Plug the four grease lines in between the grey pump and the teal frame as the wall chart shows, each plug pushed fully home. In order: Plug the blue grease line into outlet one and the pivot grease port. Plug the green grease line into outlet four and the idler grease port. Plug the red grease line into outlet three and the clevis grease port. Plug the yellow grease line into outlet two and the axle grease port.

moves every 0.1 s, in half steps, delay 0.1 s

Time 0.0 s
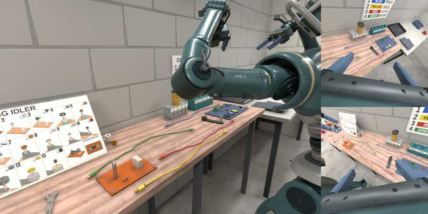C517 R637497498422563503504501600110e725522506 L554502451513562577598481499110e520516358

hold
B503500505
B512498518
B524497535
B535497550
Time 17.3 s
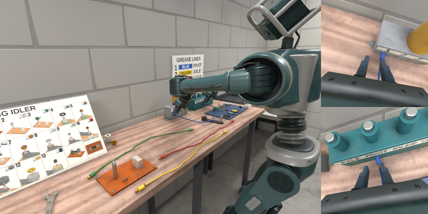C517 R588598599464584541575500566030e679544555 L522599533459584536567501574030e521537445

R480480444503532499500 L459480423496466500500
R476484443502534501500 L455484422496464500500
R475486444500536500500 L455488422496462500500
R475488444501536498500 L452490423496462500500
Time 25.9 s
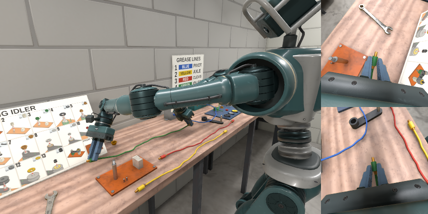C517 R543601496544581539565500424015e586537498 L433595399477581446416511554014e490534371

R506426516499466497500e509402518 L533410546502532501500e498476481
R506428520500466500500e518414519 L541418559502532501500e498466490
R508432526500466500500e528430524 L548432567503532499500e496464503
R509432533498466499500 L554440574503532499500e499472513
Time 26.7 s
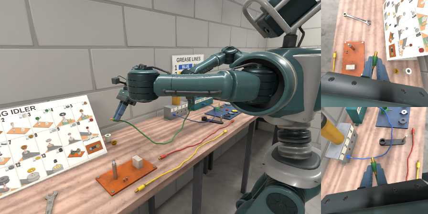C517 R546572508520581555594500466012e597505510 L454566427454582466450508586012e489521370

R516458560500466500500 L564476589504532500500e504464553
R516466565500466500500 L562482589504532500500e507464552
R519472568500466500500 L563484587503532499500e509476557
R521478569500466500500e577500538 L564488589502532501500e512486561
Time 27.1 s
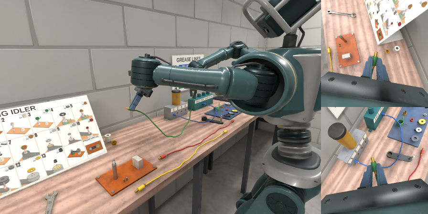C517 R550563522505581558600500492012e611499518 L468561446447582480473506596012e490514381

R519482568500466500500e579506535 L564490589502532501500
R518486570500466500500e577508529 L564492589504532500500
R519488573500466500500e579506524 L566492590504532500500
R519490573500466500500 L564494589502532501500
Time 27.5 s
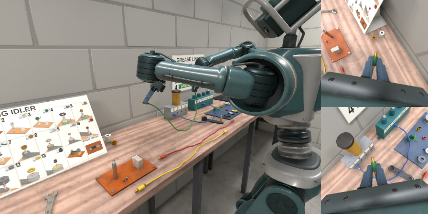C517 R554559537490581558598500517012e628499525 L482559465444582494496504600012e493511394

R521492574500466500500 L564496589502532501500
R521496574500466500500 L564498589504532500500
R521498574500464500500 L566500590504532500500
R520500571500464500500 L565500588502532501500
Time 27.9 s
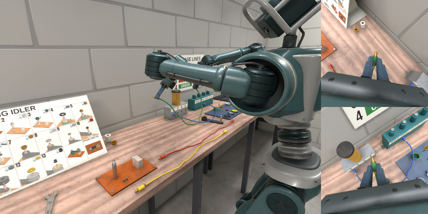C517 R559558553476581553591500542012e644502528 L496558485444582509520503598012e499511408

R520500571500466500500 L563500587502532501500
R519500568500466500500 L564500589504532500500
R518500566502466501500 L563500587504532500500
R515502558500466500500 L558500580504530500500
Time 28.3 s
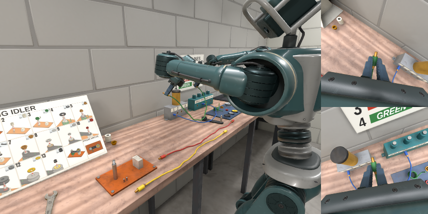C517 R563558568463581545577500564012e656507529 L510558504447582524542501591012e507512421

R514502551500468500500 L551502570502528501500
R511500538500474500500e509504500 L539502554502524501500
R508500526500484500500 L527500537503516499500
R503498512502492501500 L513498519503508499500
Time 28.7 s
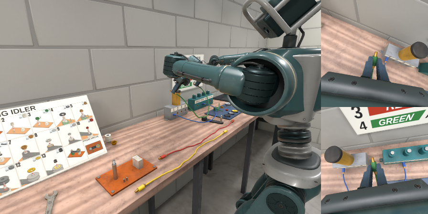C517 R566558578454581536562500578012e660510530 L520558518452581534559501581012e515513430

R500500504 L506500507
hold
hold
hold
B500498499
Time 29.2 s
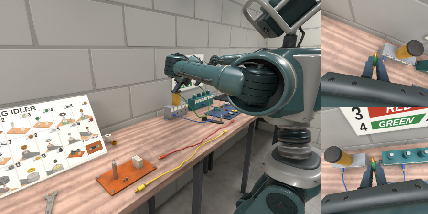C517 R566558579453581536561500580012e661510530 L522558519453581536561500579012e516513431

B501493496
B503486491
B504479486
B505473482
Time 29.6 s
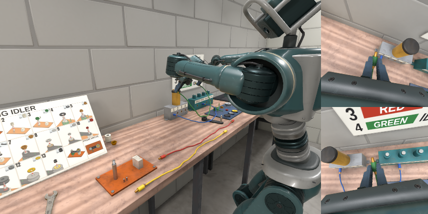C517 R571558583454581537562500578012e664510531 L526558524454581537562499578012e518513435

L502500501 B505469480
B506467478
B506467478
B505469479
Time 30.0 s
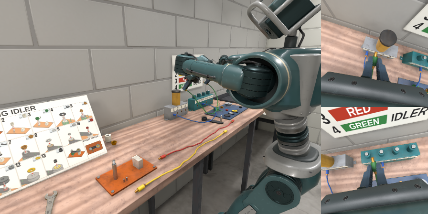C517 R591558597456581540567500574012e679510539 L542558541456581539567500574012e527513451

B505472481
B504477484
B503483489
B502490494
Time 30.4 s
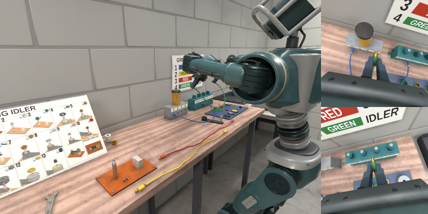C517 R608558608458581542571500571012e694510545 L556558554459581542571500571012e537513466

hold
hold
hold
hold
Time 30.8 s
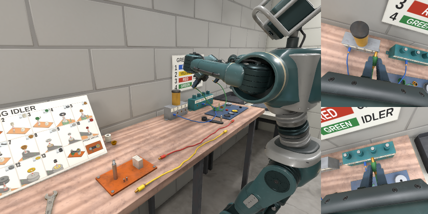C517 R610558609459581542571500570012e697510546 L557558556459581542571500570012e540513469

hold
hold
hold
R493504506 L493504506
R488512512 L488512512
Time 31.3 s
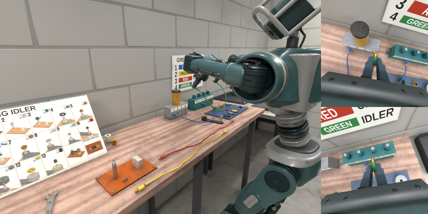C517 R610558609459581542571500570012e697510546 L557558556459581542571500570012e539513469

R481532518 L483534518
R480554519 L481554518
R484574515 L486574516
R491586509 L491586509
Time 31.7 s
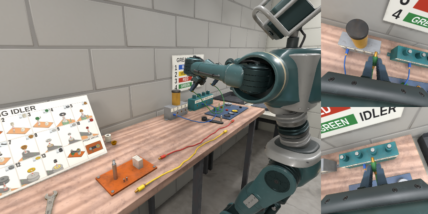C517 R606567613459581542571500570012e692512548 L554567559459581542571500570012e540517470

R496592505 L496592505
R499594502 L496592503
R499590502e480532506 L499590502
R498584499e478528505 L499586502
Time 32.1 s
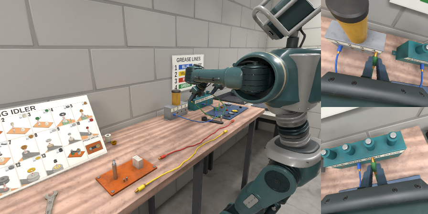C517 R605587614459581542571500570012e688520550 L553587561459581542571500570012e542527471

R500572500 L499574502
R500560500 L497560501
R499540502 L498540499
R500524500 L500524500
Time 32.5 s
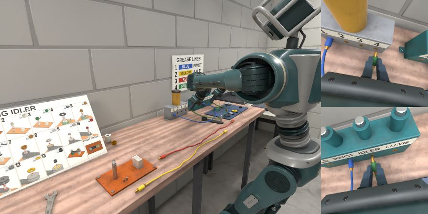C517 R605601614459581542571500570012e684526551 L552602561459581542571500570012e544536472

R498508499
hold
hold
R505510504 L500510500
R509518509 L500522500
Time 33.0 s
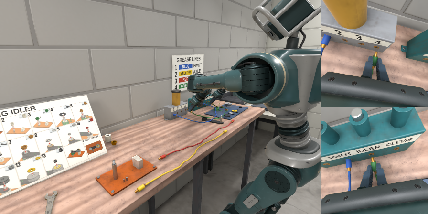C517 R605603614459581542571500570012e683528551 L553604561459581542571499570012e545538472

R511526510 L500530500
R507526508 L501530498
R505522504 L500524500
R504516502500500500510 L498516499499500502510
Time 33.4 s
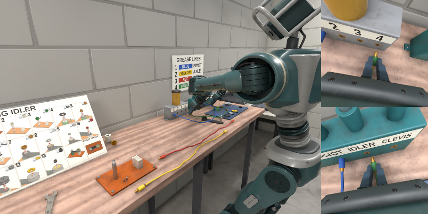C517 R606608616459581542571500570012e682531550 L553609561459581542571499570012e547541472

hold
R500504500 L500504500
hold
hold
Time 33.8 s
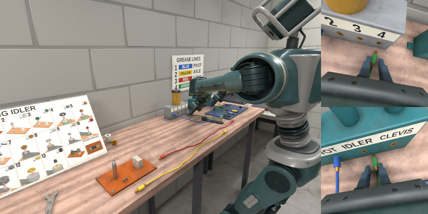C517 R607610616459581542571500570022e681532550 L552611561459581542571500570022e547543472

hold
hold
hold
hold
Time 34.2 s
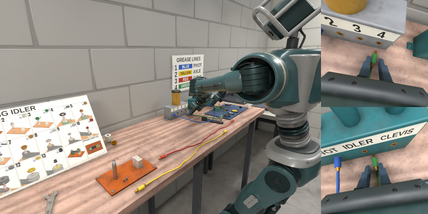C517 R607610616459581542571500570022e681532550 L552611561459581542571500570022e547543472

hold
R498502504497500496500 L499500502497500496500
R494504508495500496500 L499502502493500492500
R490504511494500495500 L497504501488500488500
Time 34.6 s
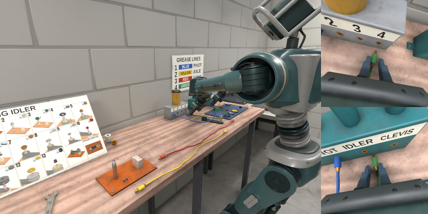C517 R607610616459581542571500570022e681532550 L552611561459582541571500570022e548543472

R492504512494500493500 L498504499486500487500
R494502508495500496500 L497502501488500488500
R497502505496500498500 L497502501490500489500
hold
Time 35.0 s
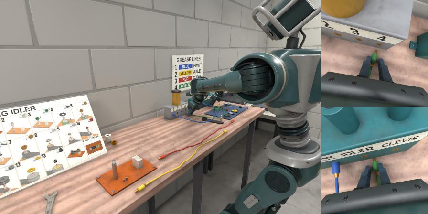C517 R605611619462584538571500570022e676534551 L552612561467588533571500570022e550543473

R500500500
hold
R500500500501500498478 L500500500500500500478
hold
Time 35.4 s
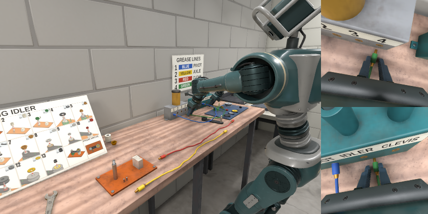C517 R605611619463585537571500570022e675534550 L552612561470590531571500570022e551543474

R498500499500500500500
hold
R499496497 L500494500503500504500
R500488491501500503500 L501484498506500507500
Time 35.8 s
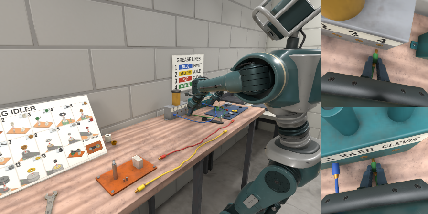C517 R605611619463585538571500570013e675534551 L552612561470590531571500570013e551543474

R501480483503500504500 L502474496510500511500
R501474478505500504500 L504464497517500517500
R498470481506500505500 L503468499516500514500
R498472486506500505500 L502480501509500509500
